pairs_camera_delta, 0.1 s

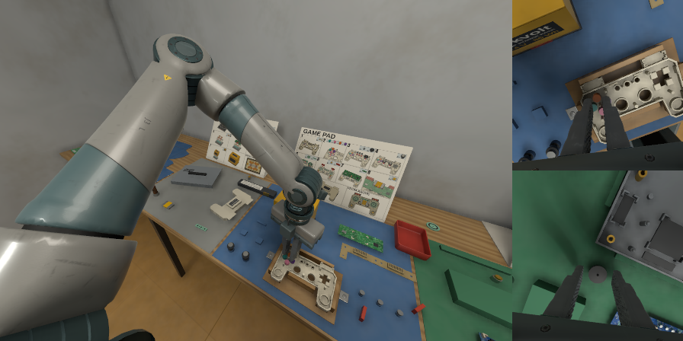R 688 381 354, 1 83 56, -26 54 -80, 46. L 101 249 515, 0 83 56, 69 40 -60, 16. Base. Camera 545, 0 -83 -56

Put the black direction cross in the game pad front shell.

R: position x=-1 y=+4 z=+3 rotation rx=+0.5 ry=-0.3 rz=+0.5 | L: position x=-26 y=-20 z=-7 rotation rx=+0.0 ry=+5.3 rz=+3.7 grip=+9 | base forward=+0 left=+0 turn_left=+0.0
